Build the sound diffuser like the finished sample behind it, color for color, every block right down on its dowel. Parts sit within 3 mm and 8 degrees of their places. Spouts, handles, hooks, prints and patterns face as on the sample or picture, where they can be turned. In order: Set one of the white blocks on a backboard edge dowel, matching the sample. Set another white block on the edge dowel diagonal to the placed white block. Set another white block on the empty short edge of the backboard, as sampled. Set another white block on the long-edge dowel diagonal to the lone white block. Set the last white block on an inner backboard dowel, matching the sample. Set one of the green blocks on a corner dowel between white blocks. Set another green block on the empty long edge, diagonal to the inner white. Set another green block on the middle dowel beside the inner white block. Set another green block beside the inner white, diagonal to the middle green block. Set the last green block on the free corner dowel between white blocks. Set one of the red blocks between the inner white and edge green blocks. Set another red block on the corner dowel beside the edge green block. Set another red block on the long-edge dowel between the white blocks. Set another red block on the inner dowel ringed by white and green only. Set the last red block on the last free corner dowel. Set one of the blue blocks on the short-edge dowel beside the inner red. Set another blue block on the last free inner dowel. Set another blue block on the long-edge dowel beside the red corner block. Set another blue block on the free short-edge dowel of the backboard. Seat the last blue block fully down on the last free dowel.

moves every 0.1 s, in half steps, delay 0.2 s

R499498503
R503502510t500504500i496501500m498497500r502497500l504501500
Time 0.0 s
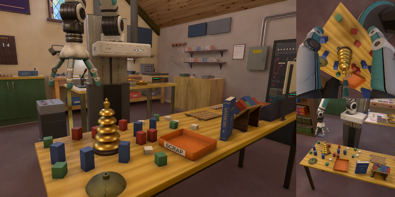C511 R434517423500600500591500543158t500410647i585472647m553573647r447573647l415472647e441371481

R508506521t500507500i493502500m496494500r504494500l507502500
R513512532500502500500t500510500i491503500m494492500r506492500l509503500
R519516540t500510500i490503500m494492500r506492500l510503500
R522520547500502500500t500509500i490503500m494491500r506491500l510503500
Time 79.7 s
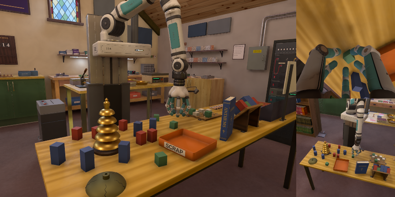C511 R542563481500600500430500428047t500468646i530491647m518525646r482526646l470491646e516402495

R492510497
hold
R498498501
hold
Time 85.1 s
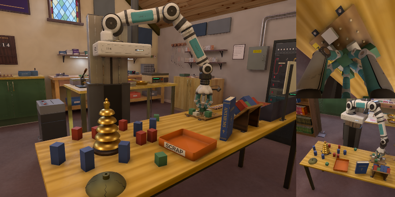C511 R596567541501600502420502439025t500475646i520494646m508517644r491517644l479493645e534423538

R496522500
R496530500
R496532500i465511472m503469484r498470484l534511474
R496528500t500526485i467510476m485473477r516473477l533510476
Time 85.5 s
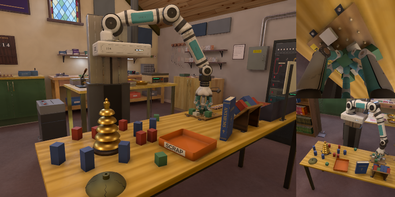C511 R595570541501600502421502439025t500475646i520494645m508517644r491517644l479493645e534425538

hold
hold
hold
R495518498t500519490i474507484m489478485r512478485l526507484
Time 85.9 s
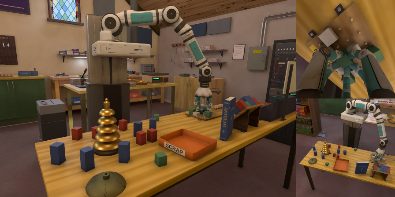C511 R596571542501600502421502439025t500477645i520495645m506518644r493518644l479494645e535427538

R496512500t500507497i490503496m496492496r504492496l510503496
R496506500t500499500i499500500m501500500r499500500l501500500
R496502500i500499500l500499500
R497500499t500499500i500499500m501500500r500500499l500499500
R497496499i500499500r500500499
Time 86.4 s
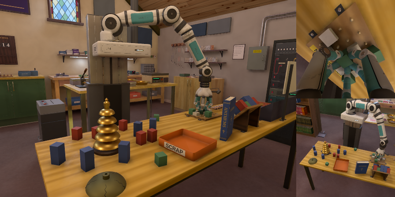C511 R596571542501600502421502439028t500476645i521495646m506519644r493519645l478495645e535426538

R498494501t500498500i502499500m501501500r499501500l499499500
R498490501i502499499m501501499l499499499
R498472501t500498499m501501499r499501500
R496456495t500500499
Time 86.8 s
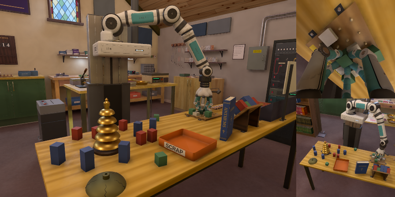C511 R596571542501600502421502439031t500474646i522495646m507521645r492521644l476494646e535426538

R485452478t500501500i502499500m504502501r497502500l499499500
R474458455t500498501i505497501m508504502r493504501l496498501
R463468431500498500500t500496502i506497502m508504503r492504502l495498502
R454480413m507503502l496498501
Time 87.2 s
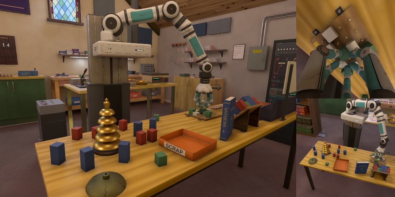C511 R595563540501600502421502439033t500473645i524494645m508522644r490522644l475493645e533418537

R448486405r496502501
R447490403i501499500l499499500
R449492403498498501500i501499500
R449496403m501500500
